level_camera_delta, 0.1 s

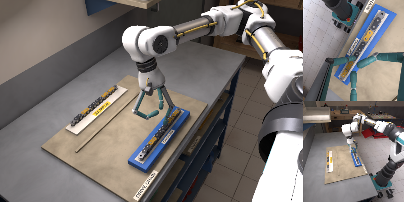R 27 619 613, 24 96 -16, -81 29 52, 9, tips 0 1 200, 13 8 146, -13 8 146. Base. Camera 694, -2 65 76, 100 3 0

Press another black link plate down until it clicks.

R500499499500500500499t500500500i500500500m500500500 B500500500
